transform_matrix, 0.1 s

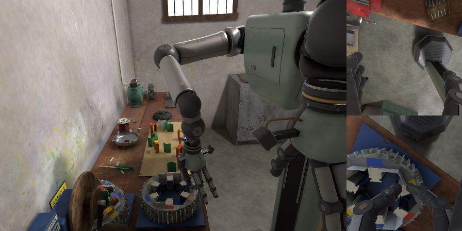R 380 35 106, 2 -4 -100, -49 87 -4, 6, tips 0 -13 145, 23 94 136, 0 11 146, -23 92 138. L 303 452 400, 0 0 -100, 0 -100 0, 126, tips 0 76 145, 23 -74 147, 0 -74 147, -23 -74 147. Base. Camera 529 684 649, -13 -92 -38, -99 16 -4
right matrix: -0.872 -0.489 0.022 0.380 -0.490 0.871 -0.036 0.035 -0.002 -0.042 -0.999 0.106; gripper: 0.006; thumb: 0.000 -0.013 0.145; index: 0.023 0.094 0.136; middle: 0.000 0.011 0.146; ring: -0.023 0.092 0.138
left matrix: 1.000 0.001 -0.002 0.303 0.001 -1.000 -0.003 0.452 -0.002 0.003 -1.000 0.400; gripper: 0.126; thumb: 0.000 0.076 0.145; index: 0.023 -0.074 0.147; middle: 0.000 -0.074 0.147; ring: -0.023 -0.074 0.147
base: 0.000 0.000 0.000

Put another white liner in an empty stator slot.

right matrix: -0.999 -0.049 0.003 0.380 -0.049 0.998 -0.043 0.035 -0.001 -0.043 -0.999 0.106; index: 0.023 0.099 0.131; middle: 0.000 0.011 0.147; ring: -0.023 0.102 0.130
left matrix: 1.000 0.001 -0.002 0.303 0.001 -1.000 -0.001 0.451 -0.002 0.001 -1.000 0.400
